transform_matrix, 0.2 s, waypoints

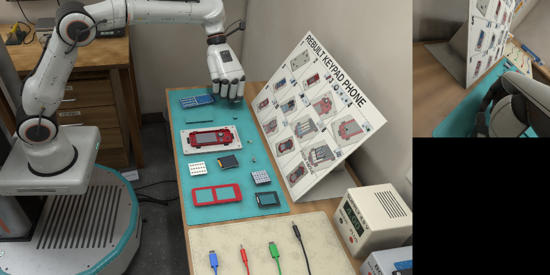R 694 100 8, 0 0 -100, 36 -93 0, 0, tips 24 54 155, 26 79 157, 9 62 100, -14 58 89, -30 56 81. Base. Camera 564 -819 704, 4 72 -69, 100 -4 2
matrix: 0.933 0.360 -0.002 0.694 0.360 -0.933 0.001 0.100 -0.002 -0.002 -1.000 0.008; gripper: 0.000; thumb: 0.024 0.054 0.155; index: 0.026 0.079 0.157; middle: 0.009 0.062 0.100; ring: -0.014 0.058 0.089; little: -0.030 0.056 0.081
base: 0.000 0.000 0.000

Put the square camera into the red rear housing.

matrix: 0.933 0.360 -0.002 0.693 0.360 -0.933 0.001 0.096 -0.002 -0.002 -1.000 0.016; thumb: 0.024 0.056 0.154; index: 0.026 0.077 0.157; little: -0.030 0.056 0.080
